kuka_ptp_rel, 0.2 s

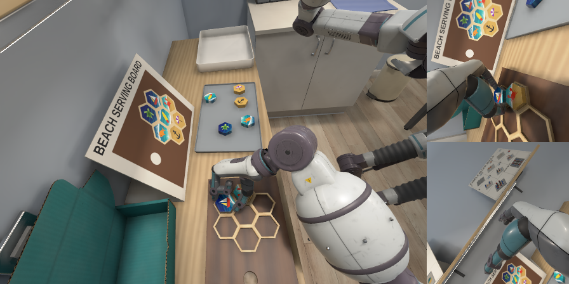R joints 105 56 -22 133 -144 77 -47, 680 -237 489, 74 67 3, 66 -74 11, 119, tips 21 -14 152, 30 130 154, 6 130 155. L joints 95 47 -45 115 39 -90 7, 801 263 40, 25 45 -86, -88 48 -1, 28, tips 21 -24 153, 22 -90 154, 9 -56 79. Torso joints 292. Camera 771 471 571, 10 -61 -78, -99 -2 -11

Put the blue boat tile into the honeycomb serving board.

L: PTP_REL {A1 -0.09, A2 0.01, A3 -0.02, A4 -0.03, A5 -0.06, A6 0.10, A7 0.00}
L: GRIP(13.9)
L: SET_thumb({thumb_x -0.8, thumb_y 7.1, thumb_z 0.7})
L: SET_index({index_x -0.3, index_y -6.2, index_z 1.0})
